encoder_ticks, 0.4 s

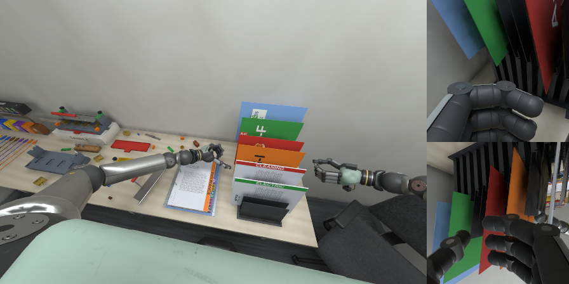R joints 35 76 -59 81 -32 49 -52, 532 -389 219, 37 81 -45, -91 42 1, 18, tips 0 -42 145, 23 -6 134, 0 -6 134, -23 -6 134. L joints 38 43 -76 89 -1 6 123, 607 35 149, 54 -78 -33, -84 -47 -28, 55, tips 0 94 133, 23 22 98, 0 22 98, -23 22 98. Torso joints 855. Base. Head 10 50. Camera 130 12 797, 63 11 -77, 17 -98 0
2443,2917,1377,2968,1688,2603,1456,18,0,-42,145,23,-6,134,0,-6,134,-23,-6,134,2483,2532,1188,3062,2031,2116,3443,55,0,94,133,23,22,98,0,22,98,-23,22,98,855,0,0,2048,2163,2617

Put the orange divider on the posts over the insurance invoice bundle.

2443,2917,1377,2968,1688,2603,1456,12,0,-43,145,23,-13,127,0,-13,127,-23,-12,127,2483,2532,1188,3062,2031,2116,3443,54,0,94,133,23,22,98,0,22,98,-23,22,98,855,0,0,2048,2162,2616
